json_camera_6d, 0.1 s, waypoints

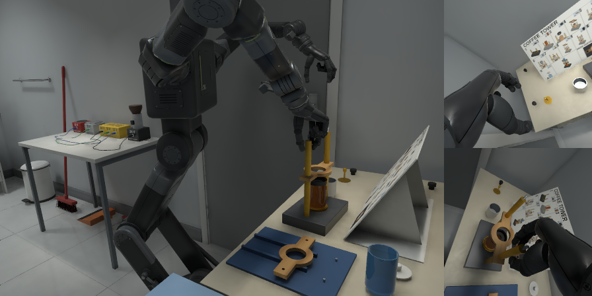R 245 -6 899, 4 96 26, 83 -18 53, 23, tips 15 28 124, 24 66 125, 6 66 125, -10 40 66, -22 38 59. L 384 -274 1243, 5 96 26, -86 -9 50, 70, tips 15 -4 124, 24 -89 126, 6 -90 126, -10 -40 66, -22 -39 59. Base. Camera 503, -5 -96 -27
{"right": {"position": [0.245, -0.006, 0.899], "rotation": [-0.555, -0.195, 0.809, 0.831, -0.179, 0.527], "gripper": 0.023, "thumb": [0.015, 0.028, 0.124], "index": [0.024, 0.066, 0.125], "middle": [0.006, 0.066, 0.125], "ring": [-0.010, 0.040, 0.066], "little": [-0.022, 0.038, 0.059]}, "left": {"position": [0.384, -0.274, 1.243], "rotation": [-0.508, 0.252, -0.824, -0.860, -0.091, 0.503], "gripper": 0.070, "thumb": [0.015, -0.004, 0.124], "index": [0.024, -0.089, 0.126], "middle": [0.006, -0.090, 0.126], "ring": [-0.010, -0.040, 0.066], "little": [-0.022, -0.039, 0.059]}, "base": [0.000, 0.000, 0.000]}

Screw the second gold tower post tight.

{"right": {"position": [0.249, -0.007, 0.898], "rotation": [-0.653, -0.173, 0.737, 0.756, -0.207, 0.621], "gripper": 0.024, "thumb": [0.015, 0.028, 0.124], "index": [0.024, 0.066, 0.125], "middle": [0.006, 0.066, 0.125], "ring": [-0.010, 0.040, 0.066], "little": [-0.021, 0.039, 0.059]}, "left": {"position": [0.385, -0.273, 1.244], "rotation": [-0.508, 0.251, -0.824, -0.860, -0.092, 0.502], "gripper": 0.071, "thumb": [0.015, -0.004, 0.124], "index": [0.024, -0.089, 0.126], "middle": [0.006, -0.090, 0.126], "ring": [-0.010, -0.040, 0.065], "little": [-0.021, -0.039, 0.059]}, "base": [0.000, 0.000, 0.000]}
